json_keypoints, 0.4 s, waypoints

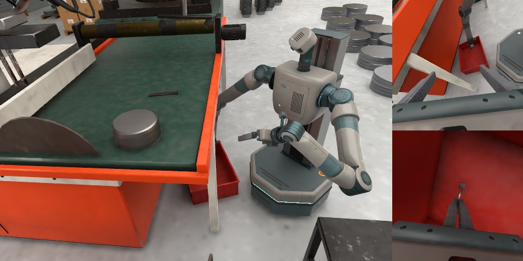R 317 -627 63, 16 -25 -95, 22 95 -21, 7. L 527 78 829, -4 -77 -63, -84 36 -39, 128. Camera 1271 695 1612, -45 -66 -60, -79 61 -8
{"right": {"points": [297.5, -596.8, 177.9, 314.2, -639.8, 66.3, 320.1, -614.2, 60.5]}, "left": {"points": [531.6, 170.6, 904.9, 464.8, 104.6, 799.7, 589.8, 51.0, 858.1]}}

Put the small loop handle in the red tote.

{"right": {"points": [295.7, -603.7, 145.9, 312.7, -644.6, 33.9, 316.8, -625.6, 29.4]}, "left": {"points": [531.6, 170.9, 904.7, 464.9, 104.8, 799.5, 589.8, 51.2, 858.1]}}
